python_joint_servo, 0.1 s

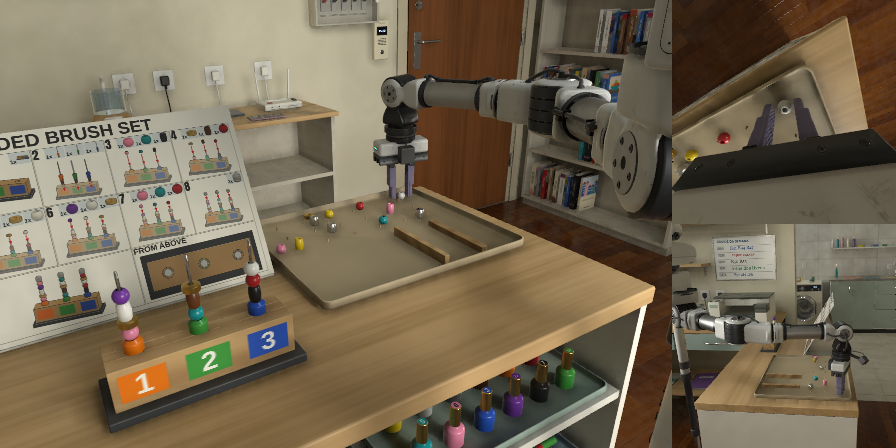R joints 39 88 -91 52 88 -88 29, 900 -151 22, 0 -1 -100, -26 -97 1, 28. Torso joints 653. Base. Camera -18 516 426, 81 -44 -39, -49 -87 -3
arm.servo_j([0.677, 1.530, -1.582, 0.915, 1.531, -1.540, 0.498])
arm.gripper.move(0.028)
torso.move(0.653)
base.move(0.000, 0.000, 0.000)

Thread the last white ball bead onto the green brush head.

arm.gripper.move(0.013)
